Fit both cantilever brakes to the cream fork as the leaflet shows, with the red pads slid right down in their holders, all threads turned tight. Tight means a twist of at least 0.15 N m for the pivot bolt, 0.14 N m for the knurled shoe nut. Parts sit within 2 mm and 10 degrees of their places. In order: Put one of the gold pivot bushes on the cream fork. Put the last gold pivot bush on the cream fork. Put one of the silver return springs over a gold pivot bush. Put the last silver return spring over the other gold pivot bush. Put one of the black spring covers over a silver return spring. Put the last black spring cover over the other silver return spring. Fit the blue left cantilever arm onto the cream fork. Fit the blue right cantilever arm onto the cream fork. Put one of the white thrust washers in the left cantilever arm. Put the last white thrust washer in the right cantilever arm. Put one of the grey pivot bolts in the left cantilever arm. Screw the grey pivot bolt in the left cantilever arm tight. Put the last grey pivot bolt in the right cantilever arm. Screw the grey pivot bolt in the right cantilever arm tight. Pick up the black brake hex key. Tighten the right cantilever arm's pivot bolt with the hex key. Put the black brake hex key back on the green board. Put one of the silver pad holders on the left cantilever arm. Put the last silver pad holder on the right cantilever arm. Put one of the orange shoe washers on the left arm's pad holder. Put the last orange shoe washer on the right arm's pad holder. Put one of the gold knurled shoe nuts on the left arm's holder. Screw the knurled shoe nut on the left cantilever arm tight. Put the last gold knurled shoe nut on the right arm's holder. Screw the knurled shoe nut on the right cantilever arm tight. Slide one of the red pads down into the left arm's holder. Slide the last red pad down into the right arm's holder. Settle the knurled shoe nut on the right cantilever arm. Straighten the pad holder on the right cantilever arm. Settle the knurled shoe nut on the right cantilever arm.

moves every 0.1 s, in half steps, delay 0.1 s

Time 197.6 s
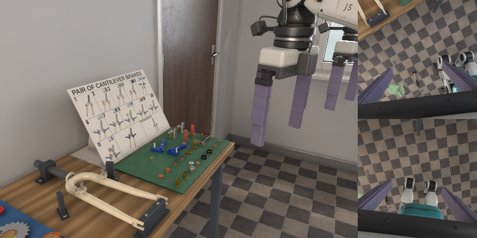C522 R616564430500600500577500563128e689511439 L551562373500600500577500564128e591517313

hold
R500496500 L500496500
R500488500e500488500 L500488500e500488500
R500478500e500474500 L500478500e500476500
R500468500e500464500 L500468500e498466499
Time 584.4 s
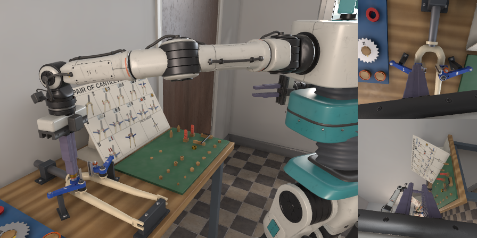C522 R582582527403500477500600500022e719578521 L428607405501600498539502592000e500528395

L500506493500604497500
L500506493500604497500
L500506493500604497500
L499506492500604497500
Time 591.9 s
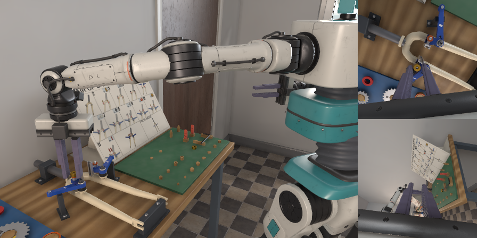C522 R582582527403500477500600500022e719578520 L428609404500600500600500503021e502529392

hold
hold
L500500500500510500500
L499500502500524500500
L497500500500534500500
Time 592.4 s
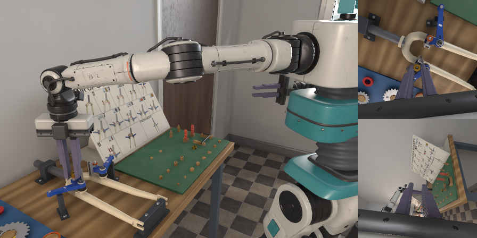C522 R582582527403500477500600500022e719578520 L428609404500600500600500500016e502529392

L497500500500538500500
L497500500500540500500
L497500500502540501500
L497500500502538501500
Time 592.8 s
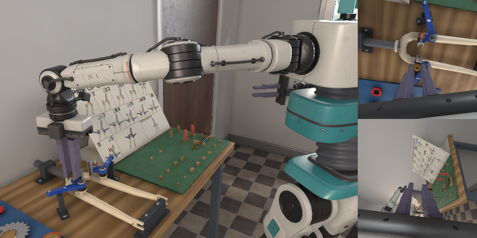C522 R582582527403500477500600500022e719578520 L428609404500600500595500470017e501529393

L497500500500538500500
L499500502500538500500
L499500502500538500500
L499500502500530500500
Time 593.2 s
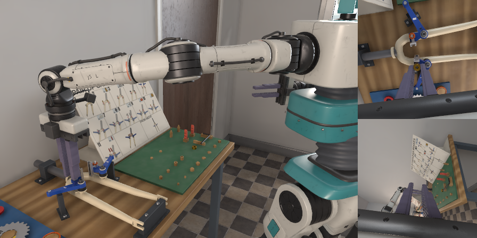C522 R582582527403500477500600500022e719578520 L428609404500600500585500447017e501529394

hold
hold
hold
L500500500500502500510
L500500500500502500507
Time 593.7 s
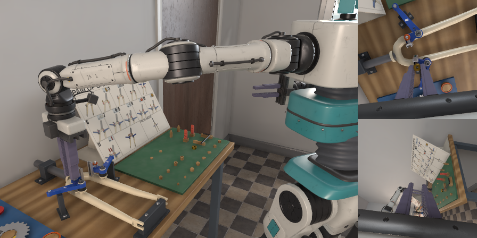C522 R582582527403500477500600500022e719578520 L427609404500600500577500436017e501529394

hold
hold
hold
hold
L500500500500486500500
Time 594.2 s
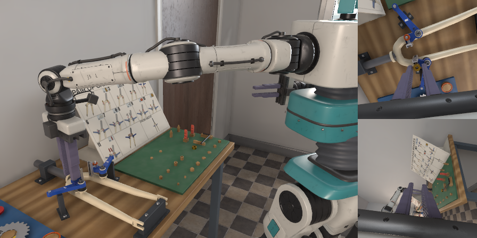C522 R582582527403500477500600500022e719578520 L427609404500600500577500436024e501529394

L501500498500460500500
L501500498500442500500
L503500500499438502500
L503500500499438502500
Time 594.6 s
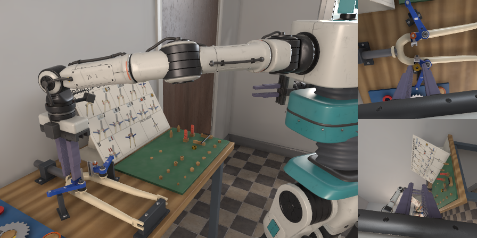C522 R582582527403500477500600500022e719578520 L428609404500600500591500458024e501529394

L504500498500438500500
L503500500501452498500
L500500500500476500500
L500500500500494500500
